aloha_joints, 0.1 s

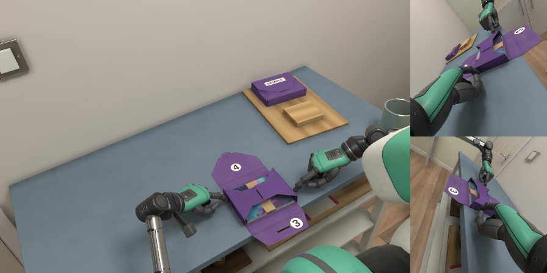R joints 45 64 -52 117 94 -43 -37, 443 -110 6, 8 24 -97, 34 91 26, 0, tips 33 78 95, 29 110 121, 5 40 64, -10 38 58, -22 37 54. L joints 29 41 -12 95 87 -76 -57, 514 207 0, 9 -24 -97, -32 91 -26, 0, tips 33 -78 94, 29 -110 121, 5 -40 64, -10 -38 59, -22 -37 55. Torso joints 219. Base. Camera -66 415 822, 70 -28 -66, -43 -90 -8
[0.508, 0.708, -0.216, 1.651, 1.524, -1.324, -0.998, 0.00, 0.033, -0.078, 0.094, 0.029, -0.110, 0.121, 0.005, -0.040, 0.064, -0.010, -0.038, 0.059, -0.022, -0.037, 0.055, 0.783, 1.109, -0.902, 2.038, 1.636, -0.755, -0.639, 0.00, 0.033, 0.078, 0.095, 0.029, 0.110, 0.121, 0.005, 0.040, 0.064, -0.010, 0.038, 0.058, -0.022, 0.037, 0.054, 0.219, 0.000, 0.000, 0.000]

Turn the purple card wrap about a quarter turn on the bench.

[0.525, 0.701, -0.226, 1.634, 1.524, -1.331, -1.008, 0.00, 0.033, -0.079, 0.094, 0.029, -0.110, 0.121, 0.005, -0.040, 0.065, -0.010, -0.038, 0.059, -0.022, -0.037, 0.055, 0.772, 1.103, -0.912, 2.043, 1.614, -0.741, -0.630, 0.00, 0.034, 0.078, 0.095, 0.029, 0.109, 0.121, 0.006, 0.040, 0.064, -0.010, 0.038, 0.058, -0.023, 0.037, 0.055, 0.219, 0.000, 0.000, 0.000]
